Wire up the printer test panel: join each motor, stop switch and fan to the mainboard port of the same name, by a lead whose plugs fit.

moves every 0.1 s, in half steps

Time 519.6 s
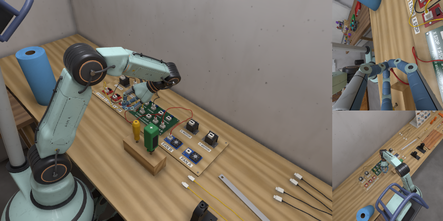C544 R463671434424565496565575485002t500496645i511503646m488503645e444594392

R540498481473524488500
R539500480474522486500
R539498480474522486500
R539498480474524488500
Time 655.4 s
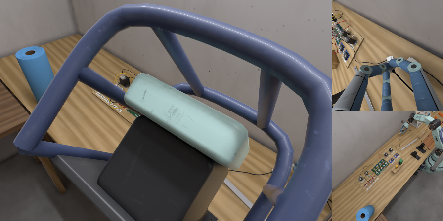C544 R633682367464574557562564455005t500498643i514505644m485504645e590611281

R465438534495478471500
R460446536496478473500t500505497
R453452542498476472500m523494486
R447462547496474473500
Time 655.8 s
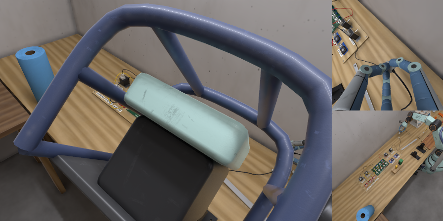C544 R624671375472582549581548467005t500498643i514505644m485504645e581606283

R441470549496474473500
R438474551497474475500
R438478551497474475500t500504498i478493487
R436480552497474475500
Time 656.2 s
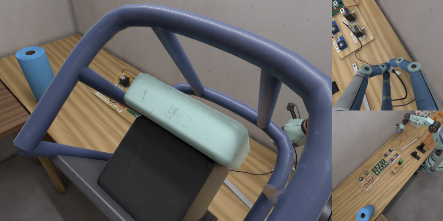C544 R611666386479588542594530483005t500498643i514505645m485505645e574605288

R437480554499476474500
R434480553499476474500i478494487m524494486
R432480553501474473500
R430484553501474473500
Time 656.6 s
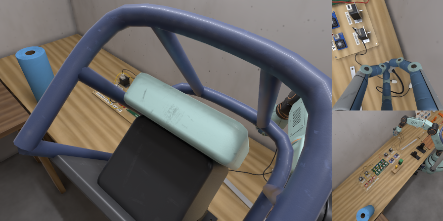C544 R597661397490592539599510502005t500498643i514505645m486505645e567605294

R427488552501474473500
R423498549499476474500t500503498i477494486
R418506547497476475500
R416514543497474475500
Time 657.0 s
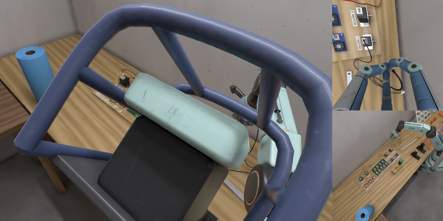C544 R580661408501593537597491521005t500498643i514505644m485504645e558607300

R416518541497474475500
R415520540497474475500t500503499m524495485
R415522540499474474500
R417524539498474472500m525495485
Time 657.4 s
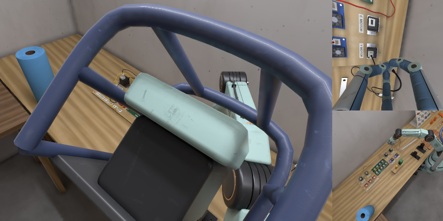C544 R562666416512592536588473540005t500498644i514505644m486505645e548610306

R415524540498476472500
R417526539501476473500m524495486
R417530539501476473500
R423542534499478474500
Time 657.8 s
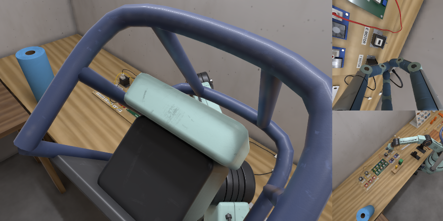C544 R544672424524589539572457554005t500498644i514505644m486505645e537617312

R437554529498482477500
R460556519500488485500
R485548509
R500528500
